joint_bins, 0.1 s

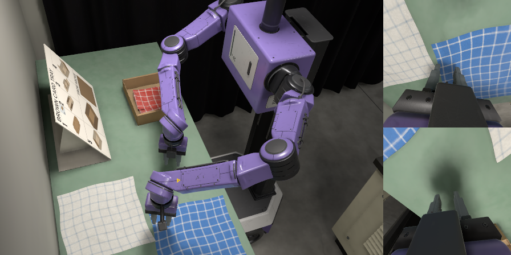R joints 74 -13 88 63 -72 -102 45, 436 167 57, -1 0 -100, 90 -44 -1, 33. L joints 103 57 53 85 -58 -77 -70, 539 379 56, 0 0 -100, -90 43 0, 34. Torso joints 763. Base. Camera 709 934 1185, -26 -60 -75, -94 33 7

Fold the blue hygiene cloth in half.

128 127 128 127 128 128 128 90 128 128 128 128 128 128 128 93 128 128 128 134
